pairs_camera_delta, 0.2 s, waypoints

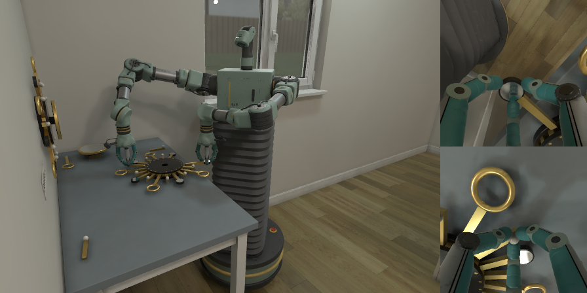R -433 77 1296, 1 93 36, -38 -33 86, 9, tips 0 -11 145, 10 6 146, -12 7 146. L -65 69 1343, -1 94 35, 6 35 -94, 30, tips 0 20 146, 21 -13 146, -21 -13 146. Base. Camera 1404, 1 -94 -35

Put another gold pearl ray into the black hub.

R: position x=+5 y=+2 z=+0 rotation rx=+0.1 ry=-0.5 rz=-0.4 grip=-9 thumb thumb_x=-1 thumb_y=+13 thumb_z=-7 index index_x=-16 index_y=-8 index_z=-10 middle middle_x=+19 middle_y=-10 middle_z=-12 | L: position x=-6 y=+3 z=+0 rotation rx=+0.0 ry=+0.5 rz=+0.1 grip=-15 thumb thumb_x=+0 thumb_y=-15 thumb_z=-6 index index_x=-19 index_y=+10 index_z=-9 middle middle_x=+19 middle_y=+11 middle_z=-10 | base forward=+0 left=+0 turn_left=+0.0
